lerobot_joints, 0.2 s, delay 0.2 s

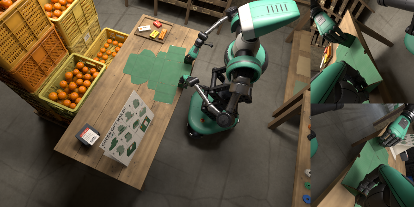R joints 21 63 -49 131 54 -50 -39, 348 -122 56, 34 -9 -94, 4 100 -8, 2, tips 15 36 124, 21 54 125, 4 53 125, -13 50 122, -27 50 109. L joints 6 58 -30 130 58 -56 -51, 351 140 55, 34 8 -94, -1 100 8, 2, tips 15 -37 125, 21 -54 125, 4 -53 126, -13 -51 122, -27 -51 109. Torso joints 289. Base. Camera 380 1030 1409, 10 -45 -89, -97 -24 1
{"right_j1.pos": 21.2, "right_j2.pos": 63.0, "right_j3.pos": -48.7, "right_j4.pos": 130.9, "right_j5.pos": 53.7, "right_j6.pos": -49.5, "right_j7.pos": -38.6, "right_grip.pos": 2, "right_thumb_x.pos": 15.1, "right_thumb_y.pos": 35.9, "right_thumb_z.pos": 124.4, "right_index_x.pos": 20.8, "right_index_y.pos": 53.6, "right_index_z.pos": 125.4, "right_middle_x.pos": 3.6, "right_middle_y.pos": 52.8, "right_middle_z.pos": 125.1, "right_ring_x.pos": -13.1, "right_ring_y.pos": 50.5, "right_ring_z.pos": 122.3, "right_little_x.pos": -27.3, "right_little_y.pos": 50.3, "right_little_z.pos": 109.5, "left_j1.pos": 6.0, "left_j2.pos": 57.5, "left_j3.pos": -30.4, "left_j4.pos": 129.8, "left_j5.pos": 57.7, "left_j6.pos": -55.8, "left_j7.pos": -51.1, "left_grip.pos": 2, "left_thumb_x.pos": 14.7, "left_thumb_y.pos": -36.6, "left_thumb_z.pos": 124.5, "left_index_x.pos": 20.7, "left_index_y.pos": -54.1, "left_index_z.pos": 125.2, "left_middle_x.pos": 3.6, "left_middle_y.pos": -53.4, "left_middle_z.pos": 125.6, "left_ring_x.pos": -12.6, "left_ring_y.pos": -51.2, "left_ring_z.pos": 122.2, "left_little_x.pos": -27.3, "left_little_y.pos": -50.8, "left_little_z.pos": 109.4, "t1.pos": 288.9, "forward.pos": 0.0, "left.pos": 0.0, "turn_left.pos": 0.0}

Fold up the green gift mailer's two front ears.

{"right_j1.pos": 21.2, "right_j2.pos": 63.0, "right_j3.pos": -48.7, "right_j4.pos": 130.9, "right_j5.pos": 53.6, "right_j6.pos": -49.6, "right_j7.pos": -38.4, "right_grip.pos": 8, "right_thumb_x.pos": 15.1, "right_thumb_y.pos": 33.9, "right_thumb_z.pos": 124.4, "right_index_x.pos": 20.8, "right_index_y.pos": 56.6, "right_index_z.pos": 125.4, "right_middle_x.pos": 3.6, "right_middle_y.pos": 55.8, "right_middle_z.pos": 125.1, "right_ring_x.pos": -13.1, "right_ring_y.pos": 53.5, "right_ring_z.pos": 122.3, "right_little_x.pos": -27.4, "right_little_y.pos": 52.7, "right_little_z.pos": 109.5, "left_j1.pos": 6.0, "left_j2.pos": 57.5, "left_j3.pos": -30.4, "left_j4.pos": 129.8, "left_j5.pos": 57.6, "left_j6.pos": -55.8, "left_j7.pos": -51.0, "left_grip.pos": 7, "left_thumb_x.pos": 14.7, "left_thumb_y.pos": -34.6, "left_thumb_z.pos": 124.5, "left_index_x.pos": 20.7, "left_index_y.pos": -57.1, "left_index_z.pos": 125.2, "left_middle_x.pos": 3.6, "left_middle_y.pos": -56.4, "left_middle_z.pos": 125.6, "left_ring_x.pos": -12.6, "left_ring_y.pos": -54.2, "left_ring_z.pos": 122.2, "left_little_x.pos": -27.3, "left_little_y.pos": -53.1, "left_little_z.pos": 109.4, "t1.pos": 288.9, "forward.pos": 0.0, "left.pos": 0.0, "turn_left.pos": 0.0}
